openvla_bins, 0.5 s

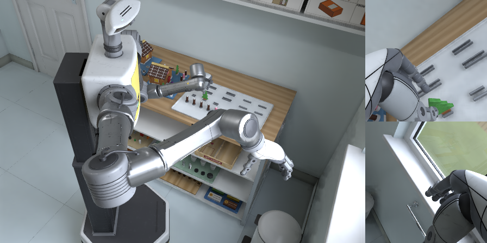R 245 147 975, -4 72 69, 100 1 5, 104, tips 9 -10 133, 25 112 135, 7 113 135, -11 113 131. L 139 -189 1920, -2 69 72, -47 63 -62, 15, tips 15 -29 134, 17 -73 136, 7 -47 80, -11 -43 71. Base. Camera 1265, 4 -72 -69

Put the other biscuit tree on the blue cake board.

128 128 128 128 128 128 255 128 128 128 128 128 128 128 128 128 128 128 128 127 138 138 128 128 128 38 128 128 128 128 128 128 128 128 128 128 128 128 128 128 128
